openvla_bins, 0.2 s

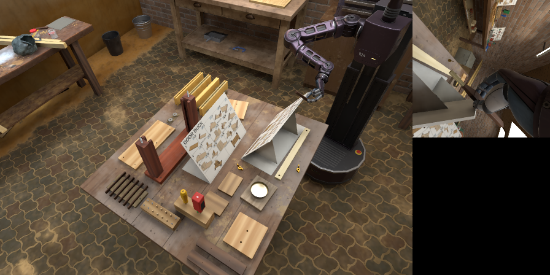R 542 -203 1386, -82 55 18, 33 70 -64, 9, tips 11 27 105, 20 48 105, 5 49 105, -9 35 47, -16 29 49. Base. Camera 1232, -8 -64 -77

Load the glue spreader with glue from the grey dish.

128 128 128 128 128 128 0 128 128 128 128 128 128 128 128 128 128 128 128 128 128 128 128 124 128
